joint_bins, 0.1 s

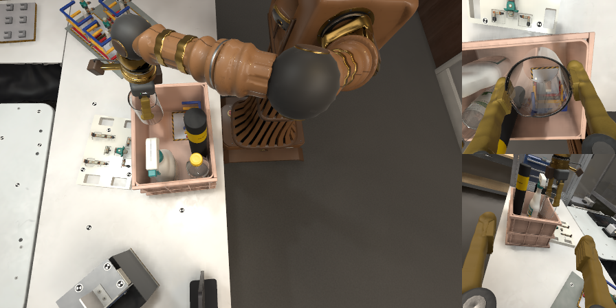R joints 136 53 31 125 49 -33 41, 407 -85 302, 15 98 -12, 99 -15 3, 100. L joints 135 35 38 94 117 63 53, 532 272 224, 17 4 -99, 24 -97 0, 69. Torso joints 378. Camera 381 576 786, -11 -26 -96, -99 6 9

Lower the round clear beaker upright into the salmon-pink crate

128 128 128 128 128 128 128 255 123 128 125 130 123 121 131 152 128
